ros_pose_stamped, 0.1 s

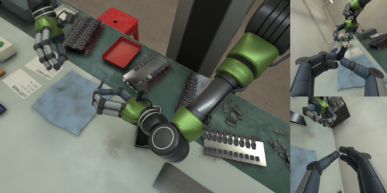R 452 -225 196, 62 76 -21, 46 -13 88, 0, tips 0 -6 144, 12 10 146, -12 10 147. L 440 -92 168, 17 -98 2, -85 -16 -51, 4, tips 0 12 129, 12 -11 131, -12 -7 130. Camera 637 151 621, -49 -25 -84, -56 82 9
right_pose: {position: {x: 0.4518, y: -0.2251, z: 0.1959}, orientation: {x: 0.418, y: 0.654, z: 0.626, w: 0.073}}
right_gripper: {position: 0.0000}
right_thumb: {thumb_x: 0.0000, thumb_y: -0.0059, thumb_z: 0.1441}
right_index: {index_x: 0.0115, index_y: 0.0098, index_z: 0.1464}
right_middle: {middle_x: -0.0115, middle_y: 0.0099, middle_z: 0.1468}
left_pose: {position: {x: 0.4399, y: -0.0915, z: 0.1677}, orientation: {x: 0.399, y: -0.577, z: 0.648, w: 0.297}}
left_gripper: {position: 0.0037}
left_thumb: {thumb_x: 0.0000, thumb_y: 0.0116, thumb_z: 0.1289}
left_index: {index_x: 0.0115, index_y: -0.0113, index_z: 0.1307}
left_middle: {middle_x: -0.0115, middle_y: -0.0071, middle_z: 0.1296}

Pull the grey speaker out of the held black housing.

right_pose: {position: {x: 0.4519, y: -0.2253, z: 0.1959}, orientation: {x: 0.418, y: 0.654, z: 0.626, w: 0.073}}
right_thumb: {thumb_x: 0.0000, thumb_y: -0.0069, thumb_z: 0.1446}
right_index: {index_x: 0.0115, index_y: 0.0105, index_z: 0.1470}
right_middle: {middle_x: -0.0115, middle_y: 0.0102, middle_z: 0.1470}
left_pose: {position: {x: 0.4444, y: -0.0807, z: 0.1881}, orientation: {x: 0.347, y: -0.543, z: 0.714, w: 0.275}}
left_gripper: {position: 0.0000}
left_thumb: {thumb_x: 0.0000, thumb_y: 0.0097, thumb_z: 0.1280}
left_index: {index_x: 0.0115, index_y: -0.0080, index_z: 0.1293}
left_middle: {middle_x: -0.0115, middle_y: -0.0072, middle_z: 0.1295}
